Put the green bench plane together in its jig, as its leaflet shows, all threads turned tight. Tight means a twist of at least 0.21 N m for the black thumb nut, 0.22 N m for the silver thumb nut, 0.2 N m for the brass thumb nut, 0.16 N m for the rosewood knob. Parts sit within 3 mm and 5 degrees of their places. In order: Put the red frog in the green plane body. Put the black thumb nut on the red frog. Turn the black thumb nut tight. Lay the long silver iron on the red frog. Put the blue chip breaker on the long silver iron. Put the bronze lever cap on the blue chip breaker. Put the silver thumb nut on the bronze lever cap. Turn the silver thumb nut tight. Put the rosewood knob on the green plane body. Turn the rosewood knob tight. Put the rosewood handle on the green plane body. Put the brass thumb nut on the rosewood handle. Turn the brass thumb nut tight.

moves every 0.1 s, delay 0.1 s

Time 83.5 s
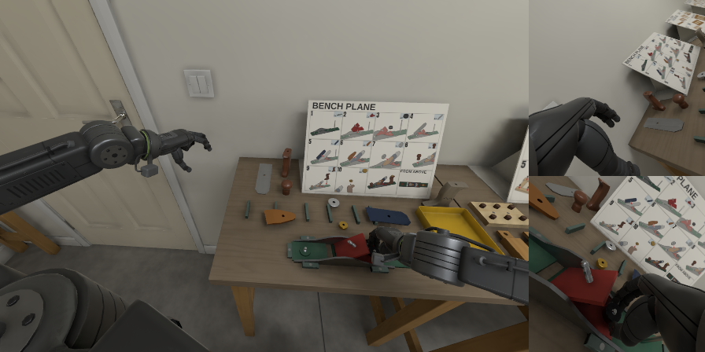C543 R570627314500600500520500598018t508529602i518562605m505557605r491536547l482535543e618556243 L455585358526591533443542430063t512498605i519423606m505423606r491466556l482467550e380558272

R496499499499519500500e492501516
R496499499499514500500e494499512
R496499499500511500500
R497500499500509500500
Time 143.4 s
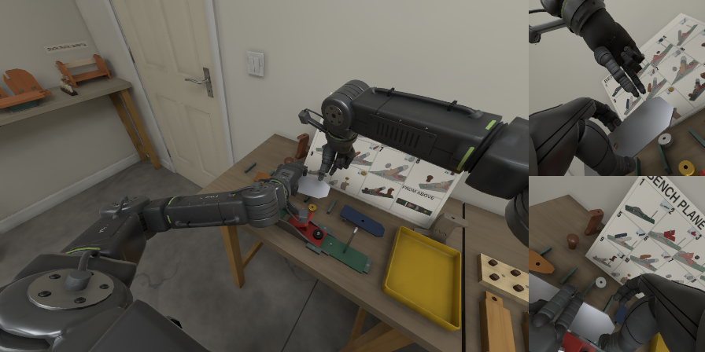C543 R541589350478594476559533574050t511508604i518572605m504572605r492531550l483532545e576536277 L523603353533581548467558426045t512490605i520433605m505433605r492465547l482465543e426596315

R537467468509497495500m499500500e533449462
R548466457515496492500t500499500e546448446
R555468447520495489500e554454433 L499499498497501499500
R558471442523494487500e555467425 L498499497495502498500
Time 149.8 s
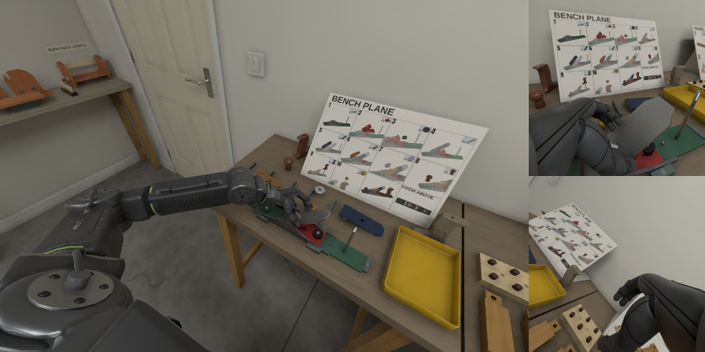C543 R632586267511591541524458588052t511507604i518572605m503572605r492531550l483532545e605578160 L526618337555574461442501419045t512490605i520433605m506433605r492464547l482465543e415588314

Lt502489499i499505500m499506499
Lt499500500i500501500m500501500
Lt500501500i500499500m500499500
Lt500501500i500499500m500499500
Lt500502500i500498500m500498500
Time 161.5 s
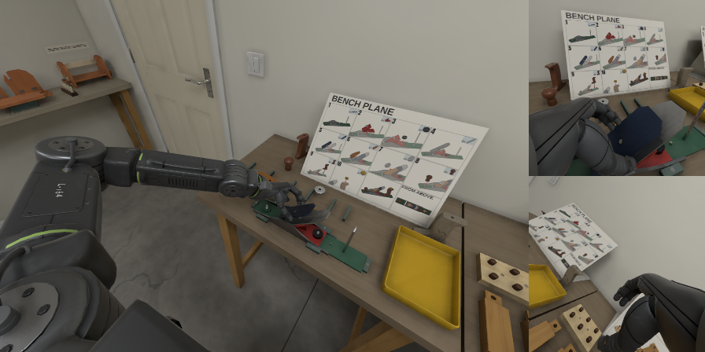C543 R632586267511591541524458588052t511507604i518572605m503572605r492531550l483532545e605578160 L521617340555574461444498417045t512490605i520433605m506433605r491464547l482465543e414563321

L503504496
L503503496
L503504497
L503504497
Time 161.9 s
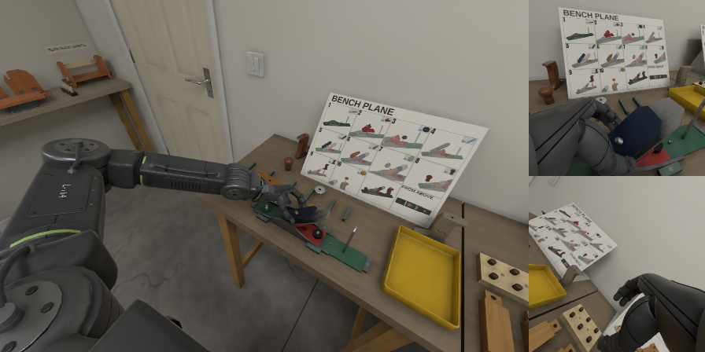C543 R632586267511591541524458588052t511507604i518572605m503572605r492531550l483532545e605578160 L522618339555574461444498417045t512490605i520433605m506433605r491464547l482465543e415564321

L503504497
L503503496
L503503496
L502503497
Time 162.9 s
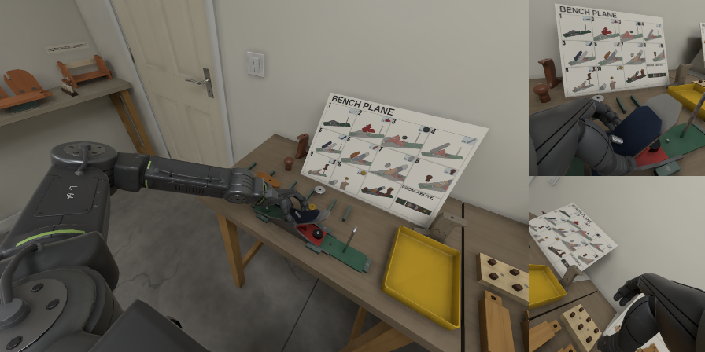C543 R632586267511591541524458588052t511507604i518572605m503572605r492531550l483532545e605578160 L524620338555574461444498417045t512490605i520433605m506433605r491464547l482465543e416566322

Lt501494500i500503500m500503500
Lt499501500i500499500m501500500
Lt499501500m501499500
Lt500501500i500498500m500498500
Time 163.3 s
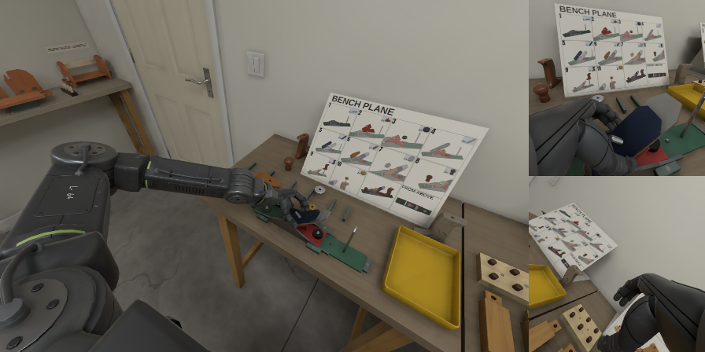C543 R632586267511591541524458588052t511507604i518572605m503572605r492531550l483532545e605578160 L524620338555574461444498417048t512492605i520432605m506431606r491464547l482465543e416566322

Lt500502500i500498500m500498500
Lt500504500i500495500m500495500r500501501l500501501
Lm500496500r500500503l500500502
Lt500502500i500498500r500502505l500501503
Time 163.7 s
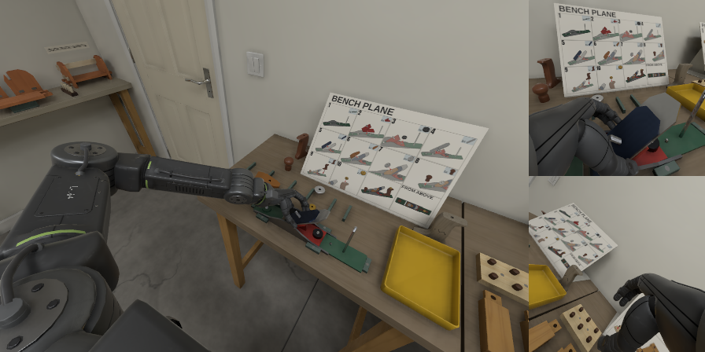C543 R632586267511591541524458587052t511507604i518572605m503572605r492531550l483532545e605578160 L524620338555574461444498417056t512495605i520427605m506427606r491464548l481465544e416566322

Lr500501503l501502505
Lm499500500r500502503
Lt500499500r500501503l500500501
Ll500500502
Lr500500502
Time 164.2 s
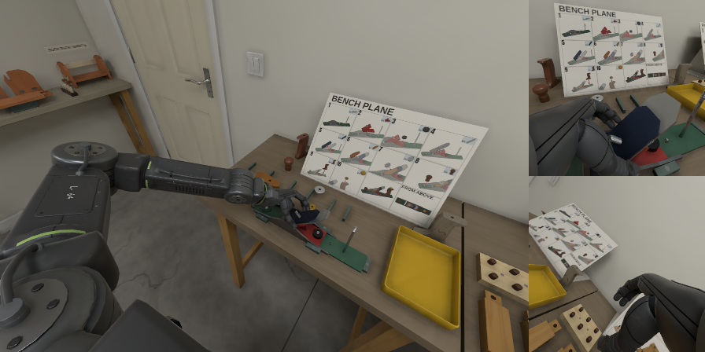C543 R632586267511591541524458588052t511507604i518572605m503572605r492531550l483532545e605578160 L524620338555574461444498417056t512495605i520427605m505426606r492467554l482467549e416566322

hold
hold
L492490506502499502500t501499500i500501500m500501500
L485479514506498504500t501492500i499505500m500505499r500499499l500500499
L478468526516496508500t500498500i500502500m500502499r500500501l501500500
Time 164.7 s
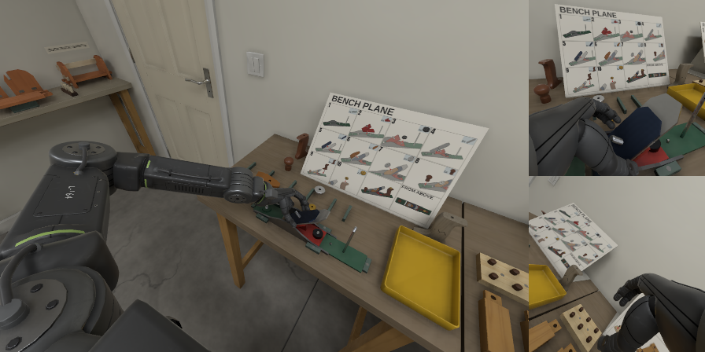C543 R632586267511591541524458588052t511507604i518572605m503572605r492531550l483532545e605578160 L522618339554576463445499417052t513493605i520428605m505428605r492466555l482467550e414564321

L474465535525493511500t500501500i500499500m500499500r500500501
L475468542531490514500m500498500l500500501
L478473546532488517500e499490500
L482481550528486522500e512488509
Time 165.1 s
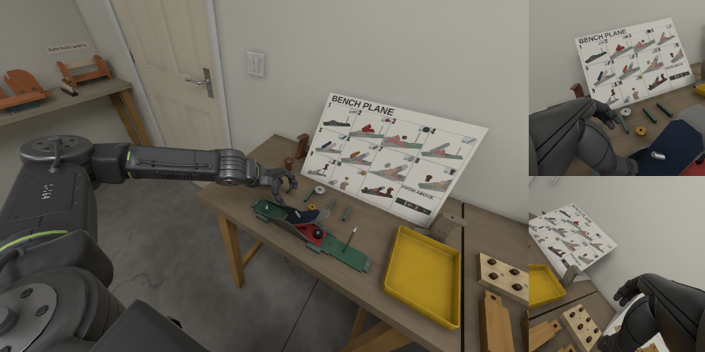C543 R632586267511591541524458587052t511507604i518572605m503572605r492531550l483532545e605578160 L514608353543590493451517414053t513493605i520427605m505427605r492466556l482467550e411560319

L485489552522485527500
L488498553513485532500
L489507550506486535500
L490518544501488534500
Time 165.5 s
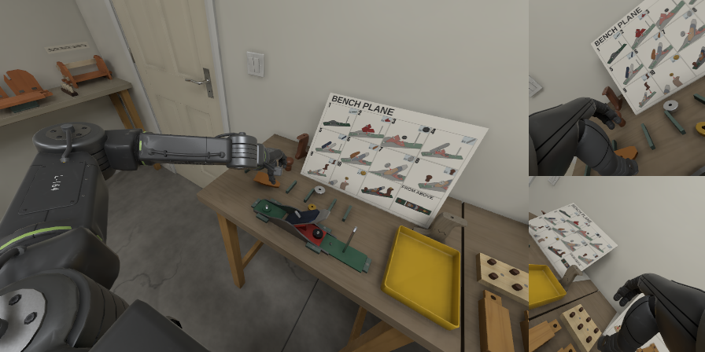C543 R632586267511591541524458588052t511507604i518572605m503572605r492531550l483532545e605578160 L508607372511598515459518411054t513494605i520427605m505427605r492466556l482467550e421556325

L490526536499491530500
L491531526500494521500
L492530517501497513500
L494522508
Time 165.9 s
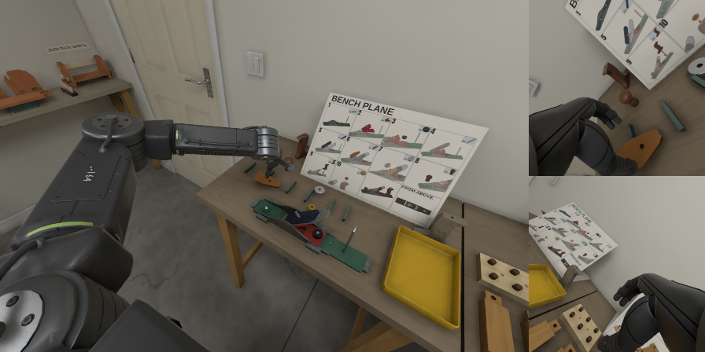C543 R632586267511591541524458588052t511507604i518572605m503572605r492531550l483532545e605578160 L504616382482597514463506407054t513494605i520427605m505427605r492466556l482467550e432557330

hold
hold
hold
hold
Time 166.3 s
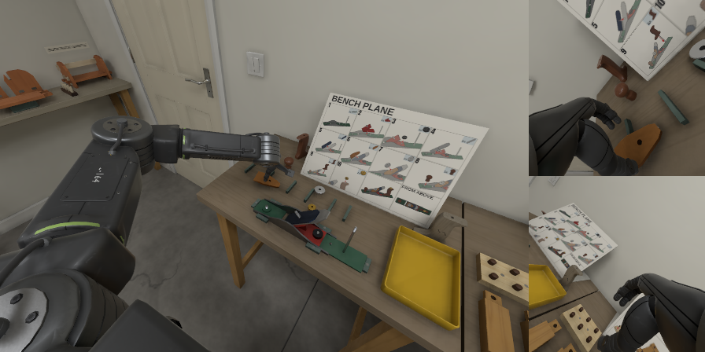C543 R632586267511591541524458587052t511507604i518572605m503572605r492531550l483532545e605578160 L503619383480597514463506407054t513494605i520427605m505427605r492466556l482467550e433558330

hold
hold
L500500500
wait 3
L498507500
L496514501e503502501
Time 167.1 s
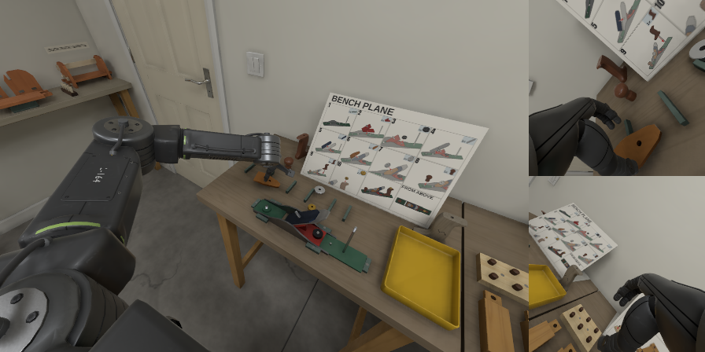C543 R632586267511591541524458588052t511507604i518572605m503572605r492531550l483532545e605578160 L504619383480597514463506407054t513494605i520427605m505427605r492466556l482467550e434558330

L495520502e501506500
L494521502e501506500
L495519502
L496515501
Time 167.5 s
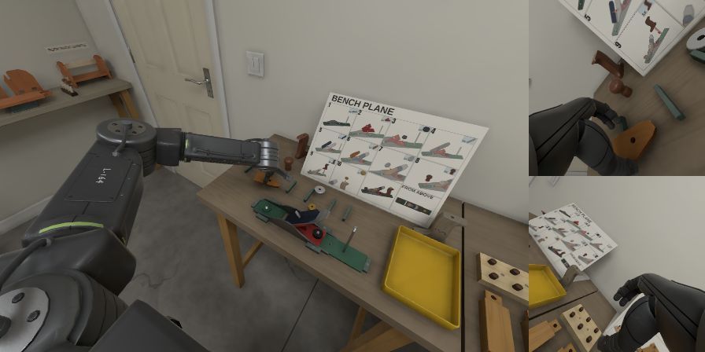C543 R632586267511591541524458587052t511507604i518572605m503572605r492531550l483532545e605578160 L502625384480597514463506407054t513494605i520427605m505427605r492466556l482467550e434560331

L497509501
hold
hold
Lm500500501
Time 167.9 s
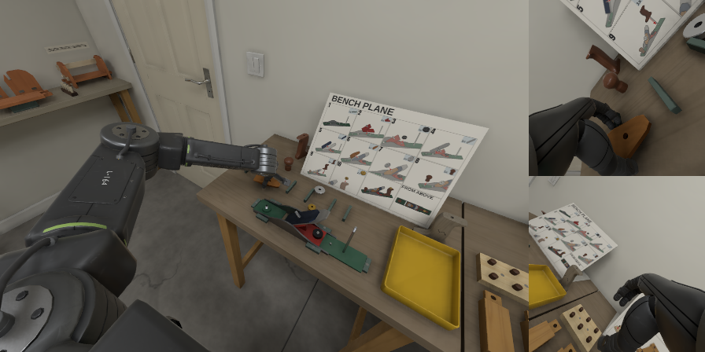C543 R632586267511591541524458587052t511507604i518572605m503572605r492531550l483532545e605578160 L502628384480597515463506407054t513494605i520427605m505428605r492466556l482467550e434561331

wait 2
Lt500496500i500505500m500505501
Lm500505500
Lt500496500i500505500
Lt500496500i500505500m500505500
Lt500496500i500505500m500505500
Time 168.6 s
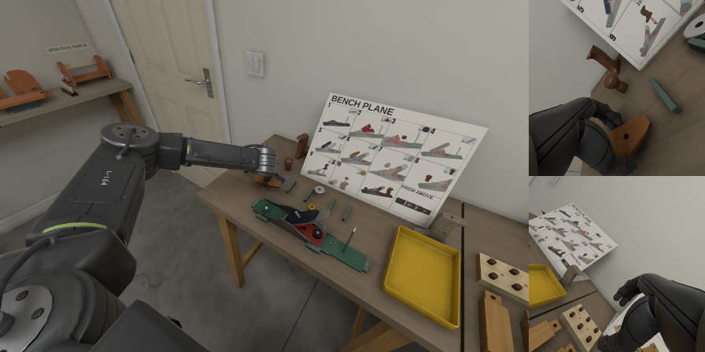C543 R632586267511591541524458587052t511507604i518572605m503572605r492531550l483532545e605578160 L502628384480597515463507407046t513490605i520433605m505430605r492466556l482467550e434561331

Lt500501500i500505500
Li500501500m500505500
Li500499500m500505500
Li500499500
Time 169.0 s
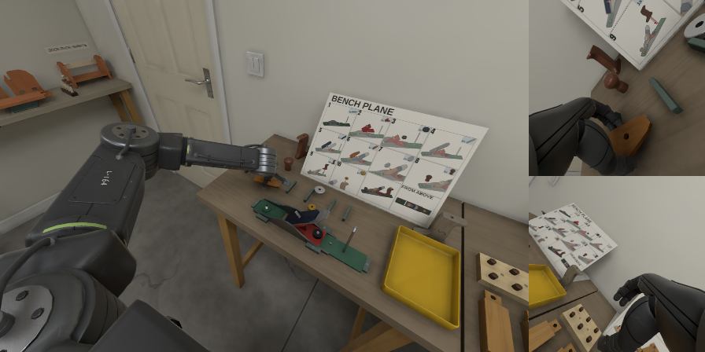C543 R632586267511591541524458587052t511507604i518572605m503572605r492531550l483532545e605578160 L502628384480597515463507407045t513491605i520435605m505432605r492466556l482467550e434561331

Lm500505500
Lt500495500i500503500m500502500
Lt501486498i499507499m500506499r500500498l501500498
Lt501478496i499511498m500511497
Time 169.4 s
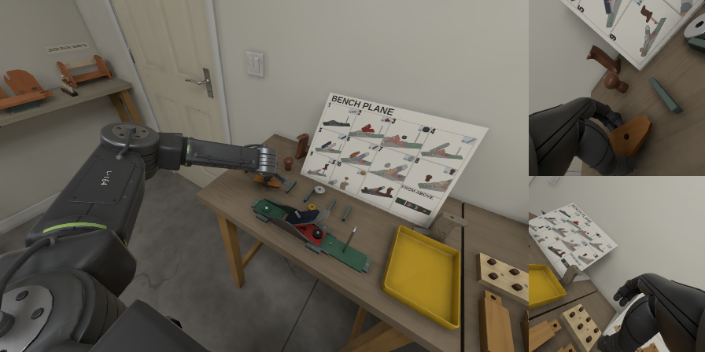C543 R632586267511591541524458587052t511507604i518572605m503572605r492531550l483532545e605578160 L502628384480597515463507407041t513488605i520436605m505433605r492466555l482467549e434561331

Lt501478496i499512498m500512497r500500497l501500498
Lt501477495i499514497m500514497l501500498
Lr500500498
Lr500500498l500500498
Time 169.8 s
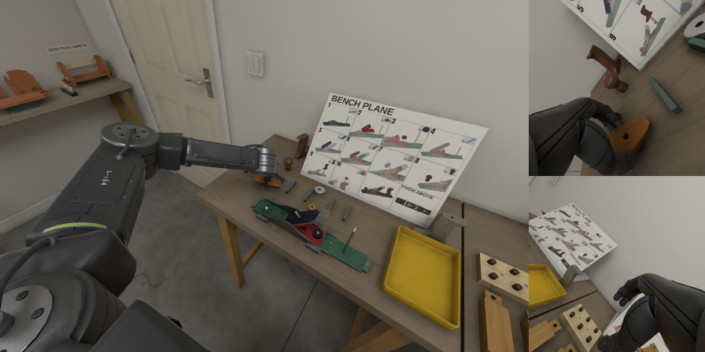C543 R632586267511591541524458587052t511507604i518572605m503572605r492531550l483532545e605578160 L502628384480597515463507407040t513488605i521437605m505434605r492467551l482467546e434561331

Lr500500498l500500498
hold
Lr500500498l500500498
hold
L499500499
L499499499r500499498l500499499
L499496499
L499493498499500499500
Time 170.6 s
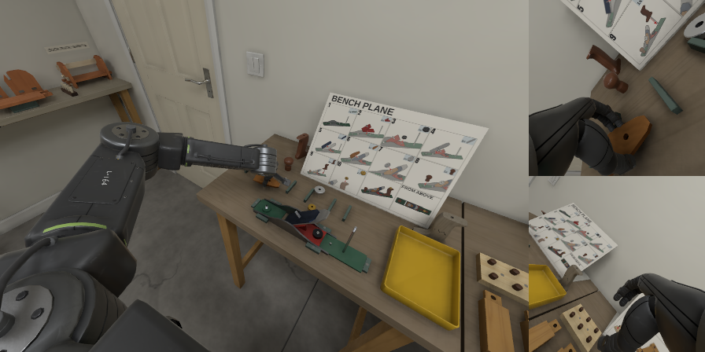C543 R632586267511591541524458588052t511507604i518572605m503572605r492531550l483532545e605578160 L502628384480597515463506407039t513488605i521438605m505434605r492466548l482466544e434561331

L499483496499501496500t500484497i498509498m500510498r500499499l500499499
L500472492500502492500t501481496i498510498
L500462482501505482500t501482497
L499455472502508472500t501481497i499509499r499499500
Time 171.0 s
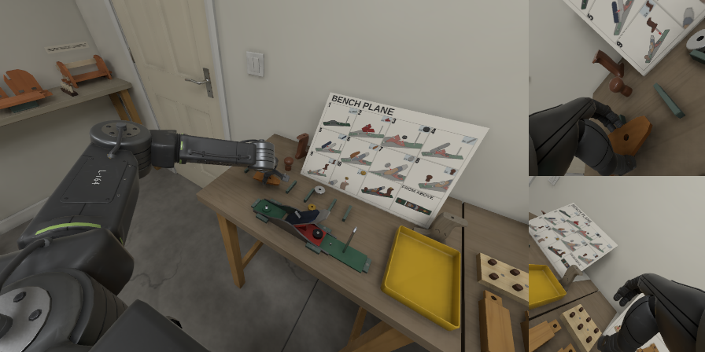C543 R632586267511591541524458588052t511507604i518572605m503572605r492531550l483532545e605578160 L502621382488598515462510408040t513489605i520438605m505434605r492465547l482465543e429559329

L498458463500512466500t501479496i499510498m500511497
L499465457497514464500t501477495i499511498m500512497
L503475454489516467500t501475495i499512498
L507484453481516470500
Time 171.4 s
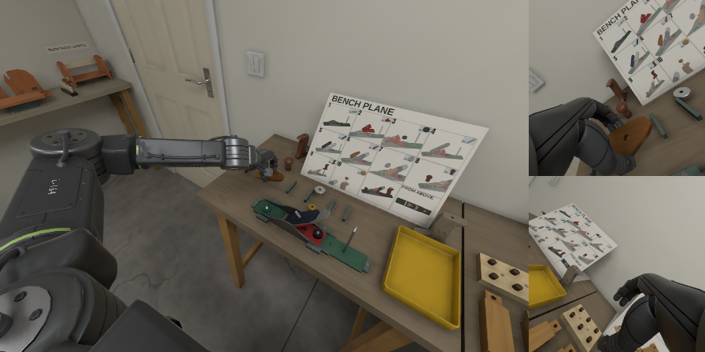C543 R632586267511591541524458587052t511507604i518572605m503572605r492531550l483532545e605578160 L505608367532594508454523414040t512489605i520438606m505435605r491464547l482465543e411559319

L510492454473515475500e481495486
L513499456469513478500e491495494
L517507459469511482500
L520514463473508484500t504476495i498511497
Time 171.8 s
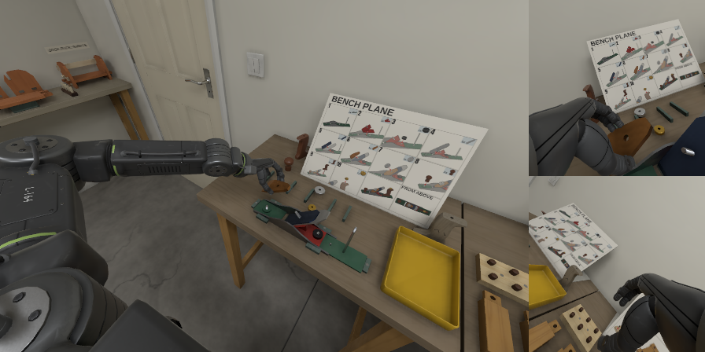C543 R632586267511591541524458588052t511507604i518572605m503572605r492531550l483532545e605578160 L509608353551583476446509416039t511488605i521438606m505434605r491464547l482465543e406558315

L520518469481505489500
L518519476489503493500
L512514485495502496500
hold
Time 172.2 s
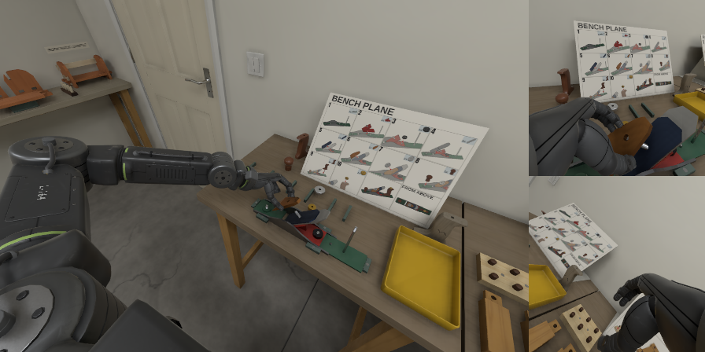C543 R632586267511591541524458588052t511507604i518572605m503572605r492531550l483532545e605578160 L515613344558571461443501418039t513489605i520438605m505435605r491464547l482465543e409561318

L502502497
hold
hold
hold
L500500499500499500500
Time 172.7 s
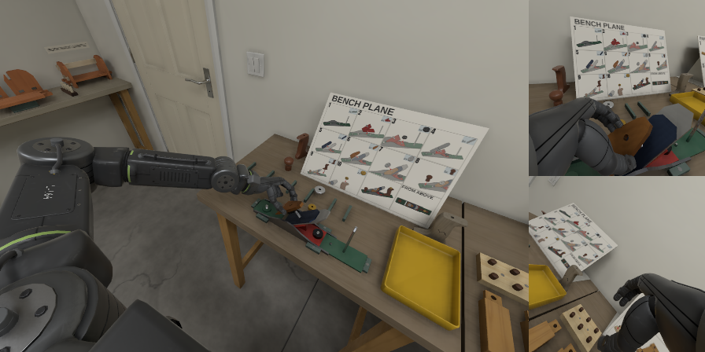C543 R632586267511591541524458588052t511507604i518572605m503572605r492531550l483532545e605578160 L516614343558571460443501418039t513489605i520438605m505435605r491464547l482465543e410561318

L501501498500497501500
L503502498499496501500
L504502497
L504503497500498500500
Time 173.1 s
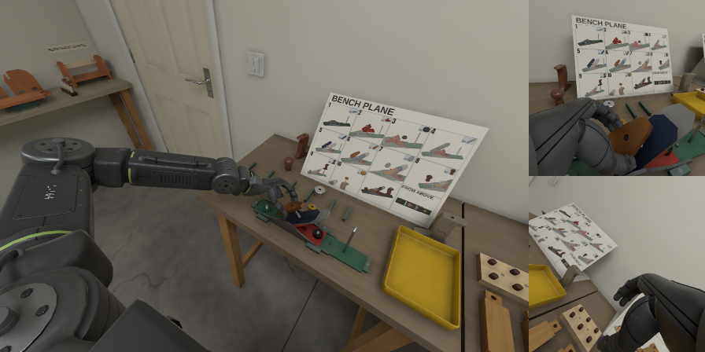C543 R632586267511591541524458588052t511507604i518572605m503572605r492531550l483532545e605578160 L517615343559571461445500416039t513489605i520438605m505435605r491464547l482465543e410562319

L503504496
L503505496
L503504496
L503504496
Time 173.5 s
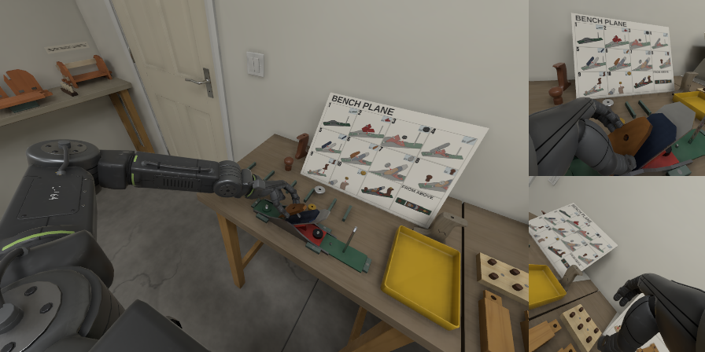C543 R632586267511591541524458588052t511507604i518572605m503572605r492531550l483532545e605578160 L519617342559571462446500416039t513489605i520438605m505435605r491464547l482465543e411563319

L503504497
L503504497
L503504497
L504504496
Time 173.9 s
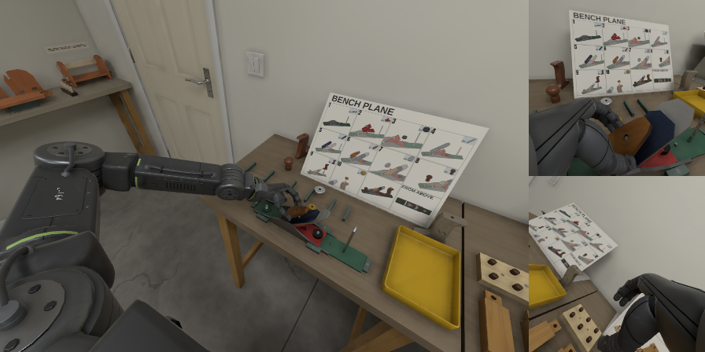C543 R632586267511591541524458588052t511507604i518572605m503572605r492531550l483532545e605578160 L520618341559571462446500416039t513489605i520438605m505435605r491464547l482465543e412565320

L504504496
L504504496
L503504497
L502503497
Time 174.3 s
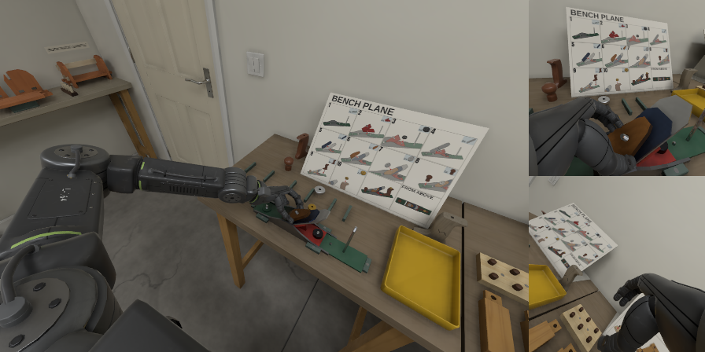C543 R632586267511591541524458588052t511507604i518572605m503572605r492531550l483532545e605578160 L521620340559571462446500416039t513489605i520439605m505435605r491464547l482465543e413566320

hold
L499499500
hold
hold
